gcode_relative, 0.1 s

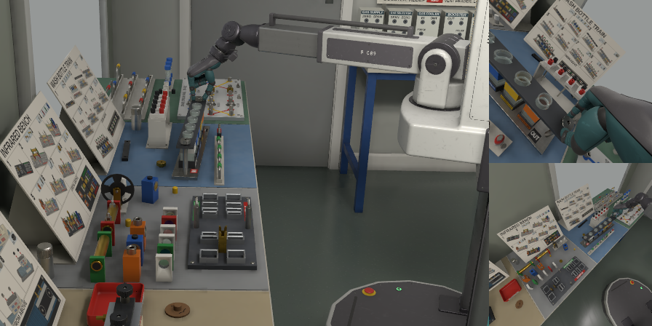R 787 -80 117, -1 1 -100, 92 40 0, 2, tips 15 33 121, 16 67 123, 7 32 72, -8 28 65, -17 31 57. Base. Camera 62 2127 849, 23 -90 -38, -96 -26 3

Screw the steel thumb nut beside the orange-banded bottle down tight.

G91 G1 X0.0 Y0.0 Z0.0 A0.1 B-0.1 C-8.8 S0.0
M100 (thumb) 0.9 0.6 -0.6
